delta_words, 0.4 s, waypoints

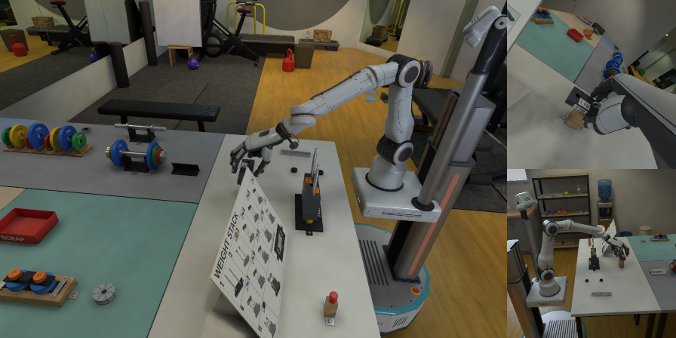R 18 681 994, -11 99 5, -98 -12 14, 65, tips 24 54 177, 30 140 178, 6 140 178, -14 53 83, -30 54 77. Base. Camera 807, 1 56 83, 100 -3 0

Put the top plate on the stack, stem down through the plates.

R right 0 tipaway 0 close 18t503518494i500493501m500489500r500500500l501500501 B500501500
